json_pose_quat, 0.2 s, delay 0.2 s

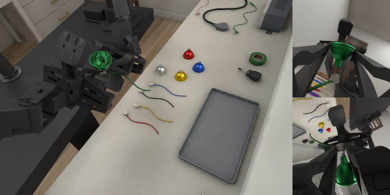R 331 -24 1035, -9 87 -48, -97 3 23, 16. L 339 -14 1069, 14 -82 56, -97 0 25, 49. Camera 602 -264 1366, -34 51 -79, 90 41 -12
{"right": {"position": [0.331, -0.024, 1.035], "rotation": [0.288, -0.554, 0.658, 0.421], "gripper": 0.016}, "left": {"position": [0.339, -0.014, 1.069], "rotation": [0.664, 0.404, -0.244, 0.580], "gripper": 0.049}}

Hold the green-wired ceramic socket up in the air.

{"right": {"position": [0.331, -0.024, 1.034], "gripper": 0.006}, "left": {"position": [0.339, -0.015, 1.065], "rotation": [0.663, 0.404, -0.237, 0.584], "gripper": 0.039}}
